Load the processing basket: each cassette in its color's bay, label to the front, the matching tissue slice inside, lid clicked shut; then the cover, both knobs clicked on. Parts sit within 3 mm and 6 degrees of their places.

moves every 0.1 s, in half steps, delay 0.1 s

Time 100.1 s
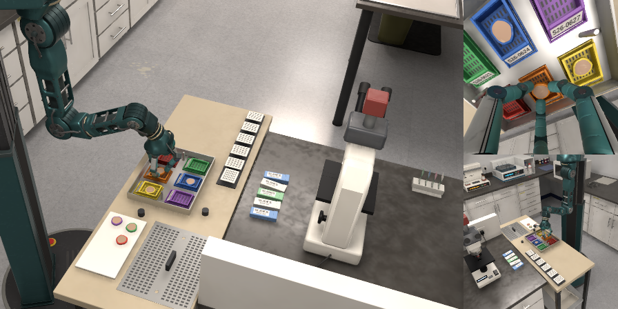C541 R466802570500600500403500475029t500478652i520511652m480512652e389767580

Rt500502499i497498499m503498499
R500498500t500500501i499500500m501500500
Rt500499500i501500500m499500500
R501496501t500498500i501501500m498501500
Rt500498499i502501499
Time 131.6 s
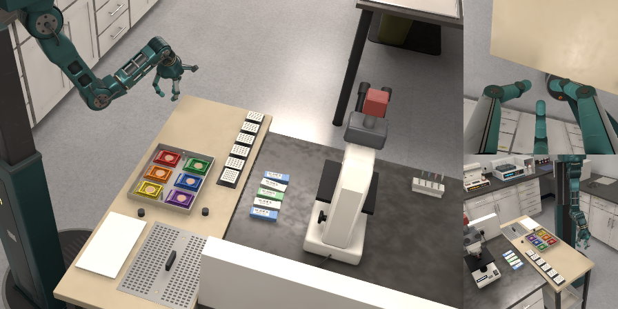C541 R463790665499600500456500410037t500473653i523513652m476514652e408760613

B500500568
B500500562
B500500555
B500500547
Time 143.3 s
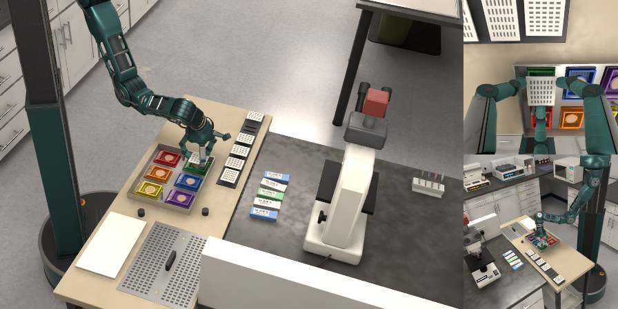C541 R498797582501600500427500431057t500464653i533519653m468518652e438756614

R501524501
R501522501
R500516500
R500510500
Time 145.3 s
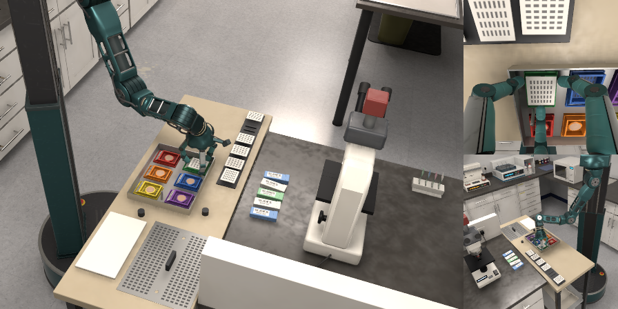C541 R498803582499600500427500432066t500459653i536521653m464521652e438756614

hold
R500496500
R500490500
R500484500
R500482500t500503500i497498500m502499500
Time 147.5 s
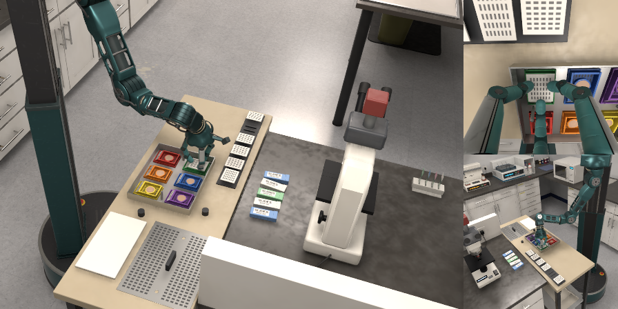C541 R498801582501600500427501432030t500477653i518511653m477513653e438755614

Rt500507499i495497500m505497500
Rt500507499i495497500
Rt500499499i506503500m503499500
R497520497t500497498i509505499m502499499
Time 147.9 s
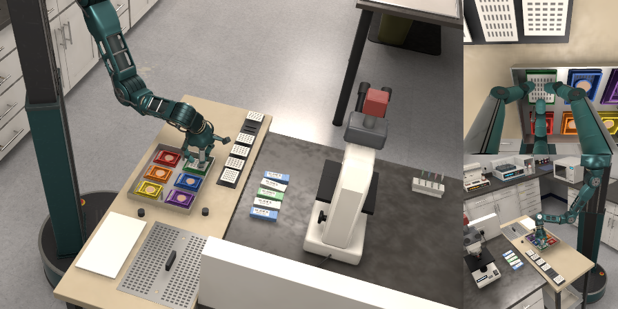C541 R498801582501600500427501431023t500479654i513507653m479512653e438755614

R497506500t500499499i508505500m504498500
R506484508t500494499i511507500m498501500
R517466523t500487500i515509500m492505501
R532468551t500485500i513508500m486508500
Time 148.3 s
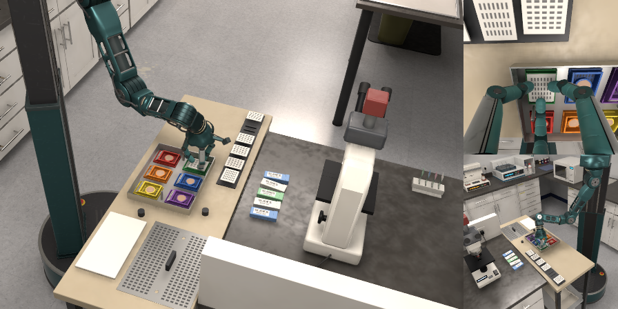C541 R498800583499600501427500432030t500477652i521512652m481511652e438756614

R543484571499498499500t500485501i511507500m485509500
R554496584
R558500585t500496500
R560500586t500499500
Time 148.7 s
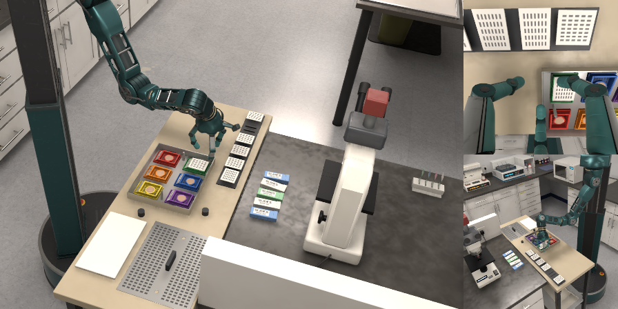C541 R507796596500600500427499431065t500459652i536521652m465520652e442756620

R558500585
R557500586
R557498586501498499500
R558500588
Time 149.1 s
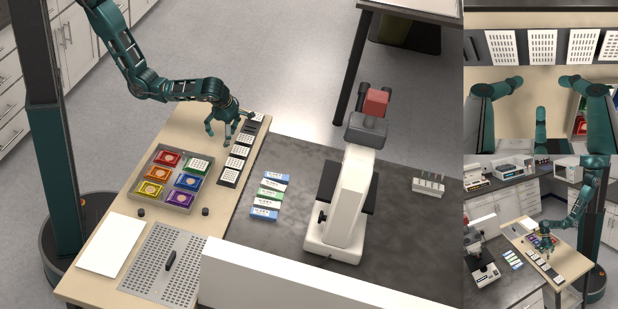C541 R520796614499600500427499431068t500458652i537521652m463521652e448755626

R557500586
R558500588
R558500585
R557500586
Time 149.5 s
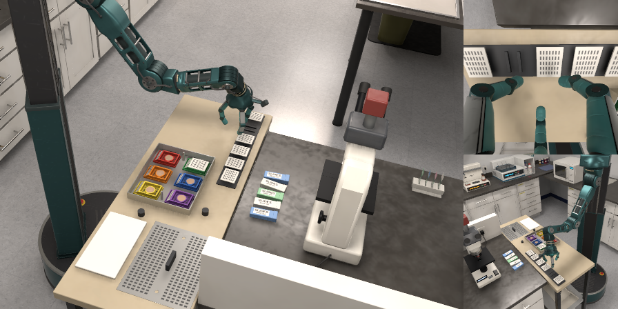C541 R532796633499600500428499431068t500458652i537521652m463521652e456751633

R557500586500498497500
R555498582
R549498571
R534500549
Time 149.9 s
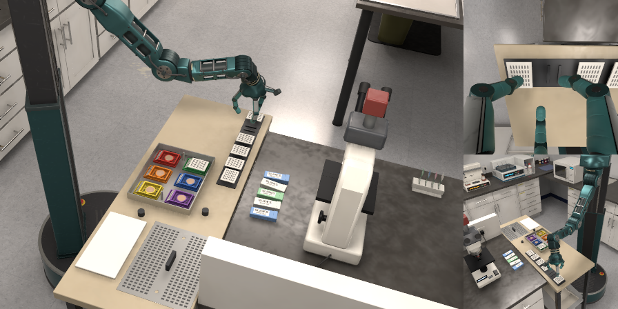C541 R544796651500600500429500430068t500458652i537521652m463521652e466743641

R518500527
R508500512
hold
hold
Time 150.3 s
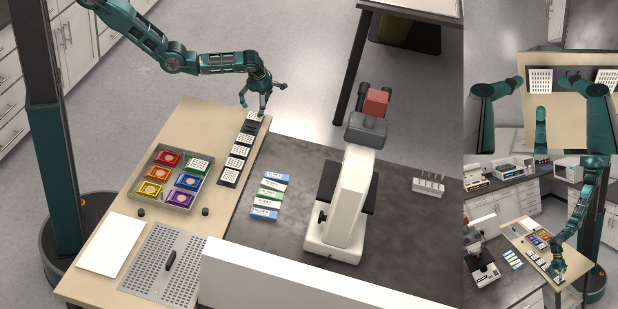C541 R549796658500600500429500430068t500458652i537521652m463521652e470739644

hold
hold
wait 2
R500500497
hold
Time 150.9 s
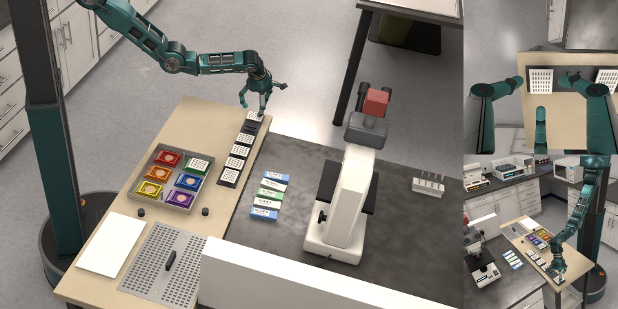C541 R549796658501600500429500430068t500458652i537521652m463521652e470739644

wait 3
R500502500
R500512500
R499522499
R499534499
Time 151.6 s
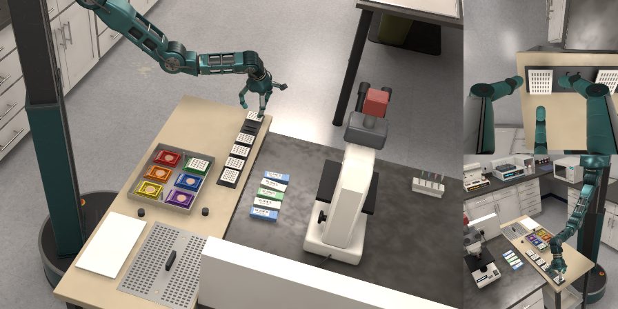C541 R549797658500600500429500430068t500458652i537521652m463521652e470739644

R500542500500500503500
R500534500
R500518500500500500500
R500508500
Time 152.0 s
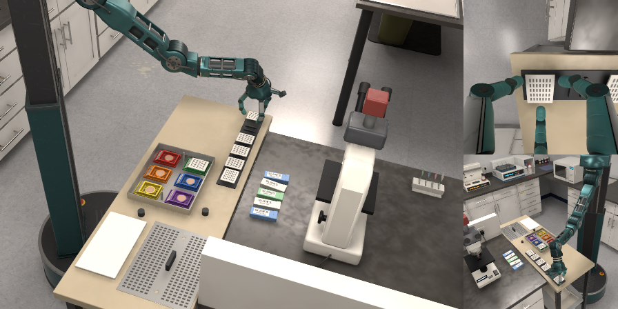C541 R549804658499600500429499430068t500458652i537521652m463521652e471737644

hold
hold
Rt500503500i498499500m502499500
Rt500505500i496498500m504498500
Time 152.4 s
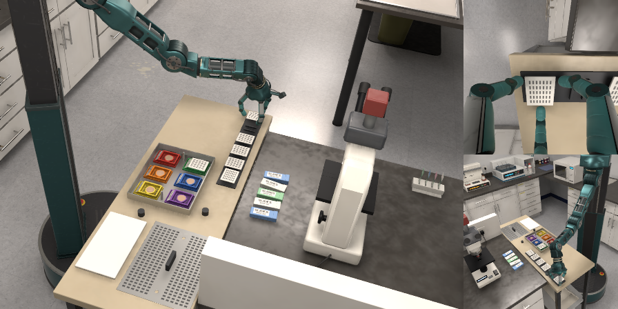C541 R549805658500600500429500430068t500458652i537521652m463521652e471737644

Rt500505500m504498500
Rt500505500i496498500m504498500
Rt500505500i496498500m504498500
Rt500501500i500500501m504498500
Rt500502499i497498499m503498499
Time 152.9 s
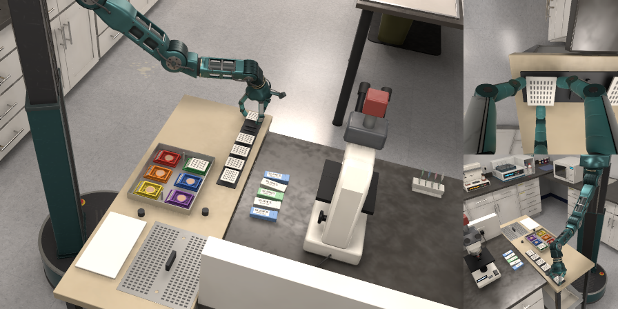C541 R549805658500600500429500430058t500464653i533519652m468519653e471738644

Rt500503499
Rt500504499i495497499m503498499
hold
hold
R497486497
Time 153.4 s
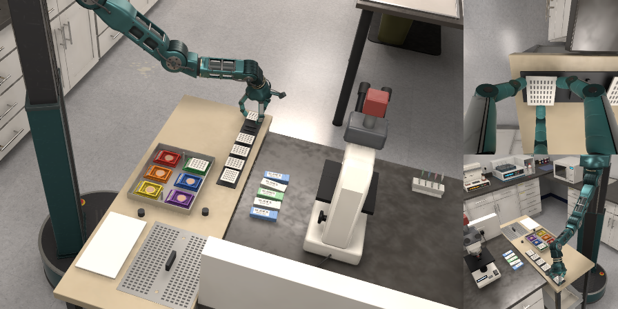C541 R549805658500600500429500430057t500464652i533519652m468518652e471738644

R494472492
R484462472
R470460449
R457474429
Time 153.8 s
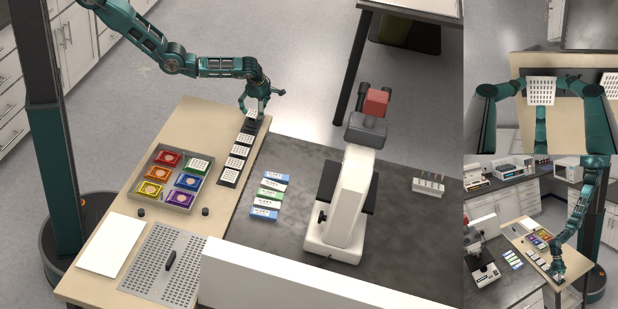C541 R548800655500600500429500430057t500464652i533519652m468518652e469740643

R449490416
R446498408
R446500408
R446500408
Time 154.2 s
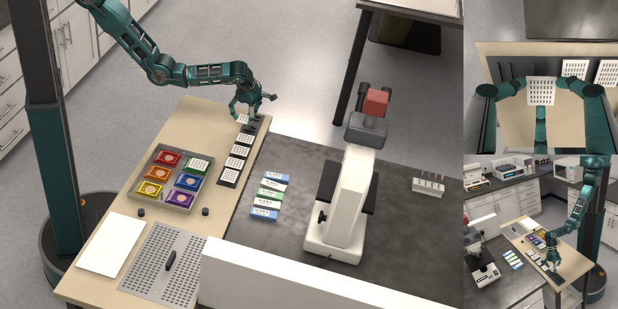C541 R537797639500600500429500430057t500464652i533519652m468518652e460748635

R447502409
R446500408
R446500408
R446500408
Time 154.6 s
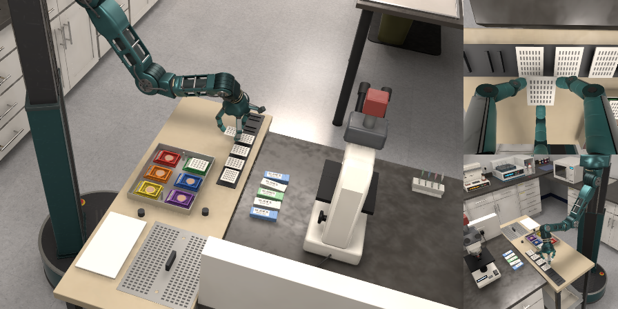C541 R526797619500600500429500430057t500464652i533519652m468518652e452752628

R447502409
R447500409
R447500409
R447500409
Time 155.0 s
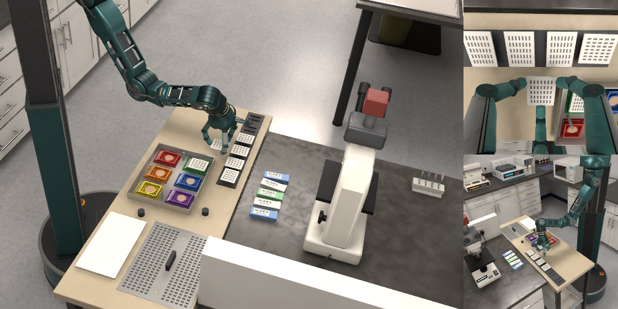C541 R514797600500600500429500430057t500464652i533519652m468518652e446754620

R446500408
R446500408
R446500411
R449500416
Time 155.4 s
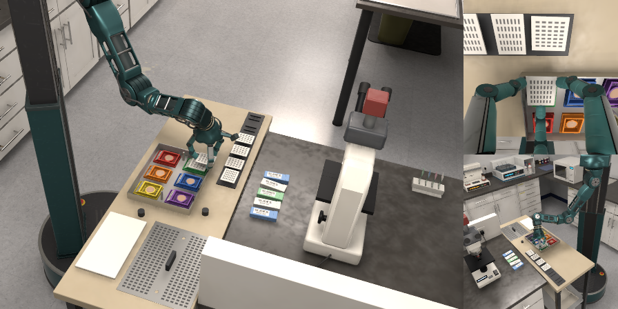C541 R503797580500600500429500430057t500464652i533519652m468518652e442752611

R455500424
R469500445
R481498467
hold
